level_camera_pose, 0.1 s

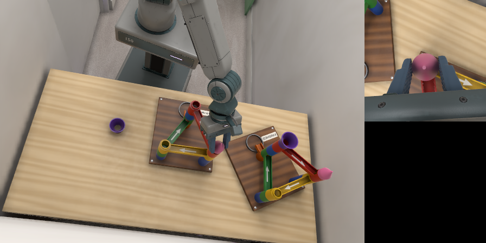R 251 785 239, 17 88 -45, -93 0 -36, 37. Base. Camera 1769, 16 92 37, 99 -17 0
R563696310517588455407500464037 B500500500

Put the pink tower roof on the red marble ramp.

R563698310517588455407500464027
